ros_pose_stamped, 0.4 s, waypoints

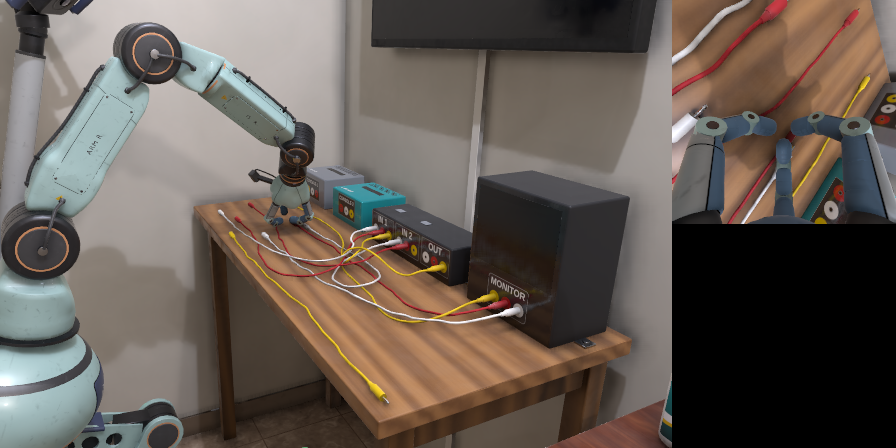R 511 169 20, 8 55 -83, 92 27 27, 19, tips 0 -18 133, 15 8 133, -15 8 133. Base. Camera 45 -1046 436, 42 85 -31, 90 -44 1
pose: {position: {x: 0.5108, y: 0.1691, z: 0.0199}, orientation: {x: -0.546, y: -0.786, z: -0.261, w: 0.128}}
gripper: {position: 0.0189}
thumb: {thumb_x: 0.0000, thumb_y: -0.0179, thumb_z: 0.1328}
index: {index_x: 0.0149, index_y: 0.0084, index_z: 0.1327}
middle: {middle_x: -0.0151, middle_y: 0.0085, middle_z: 0.1326}
base: {forward: 0.0000, left: 0.0000, turn_left: 0.000}

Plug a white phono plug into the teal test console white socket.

pose: {position: {x: 0.5048, y: 0.1431, z: 0.0309}, orientation: {x: -0.546, y: -0.787, z: -0.260, w: 0.126}}
gripper: {position: 0.0225}
thumb: {thumb_x: 0.0000, thumb_y: -0.0189, thumb_z: 0.1329}
index: {index_x: 0.0168, index_y: 0.0096, index_z: 0.1330}
middle: {middle_x: -0.0168, middle_y: 0.0096, middle_z: 0.1329}
base: {forward: -0.0003, left: 0.0000, turn_left: 0.000}
